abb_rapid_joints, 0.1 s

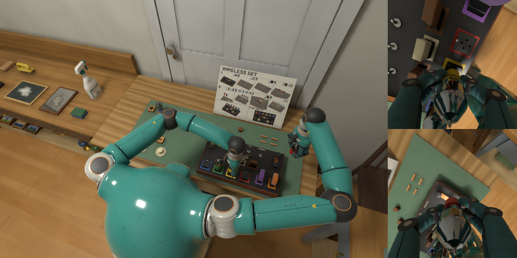R joints 77 92 -57 96 -79 95 -13, 441 -436 233, -1 0 -100, -79 -61 0, 23, tips 0 -22 145, 12 19 147, -12 18 147. L joints 106 1 -78 79 -90 85 -61, 317 -198 119, 2 1 -100, -94 -35 -2, 23, tips 0 21 145, 12 -18 146, -12 -20 146. Torso joints 473. Base. Camera -133 -262 1118, 50 27 -82, 36 -93 -8
T_ROB_R: MoveAbsJ [76.8,91.7,-56.7,96.0,-79.3,94.6,-13.1], vmax, fine, tool0;
T_ROB_R: g_MoveTo 23.0;
T_ROB_R: Set_thumb [0.0,-21.6,144.9];
T_ROB_R: Set_index [11.5,18.5,146.8];
T_ROB_R: Set_middle [-11.5,18.5,146.7];
T_ROB_L: MoveAbsJ [105.7,0.8,-78.3,78.8,-90.4,85.1,-60.6], vmax, fine, tool0;
T_ROB_L: g_MoveTo 22.9;
T_ROB_L: Set_thumb [0.0,21.0,145.2];
T_ROB_L: Set_index [11.5,-18.1,146.1];
T_ROB_L: Set_middle [-11.5,-19.8,146.5];
Set_torso [473.0];
Set_base [0.0,0.0,0.0];

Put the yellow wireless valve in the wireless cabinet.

T_ROB_R: g_MoveTo 8.1;
T_ROB_R: Set_thumb [0.0,-9.0,140.2];
T_ROB_R: Set_index [11.5,8.1,143.6];
T_ROB_R: Set_middle [-11.5,8.8,143.7];
T_ROB_L: MoveAbsJ [105.3,0.6,-78.7,78.7,-90.7,84.7,-60.6], vmax, fine, tool0;
T_ROB_L: g_MoveTo 7.9;
T_ROB_L: Set_thumb [0.0,8.3,140.4];
T_ROB_L: Set_index [11.5,-9.4,143.1];
T_ROB_L: Set_middle [-11.5,-7.9,142.5];
Set_base [0.1,0.1,0.0];
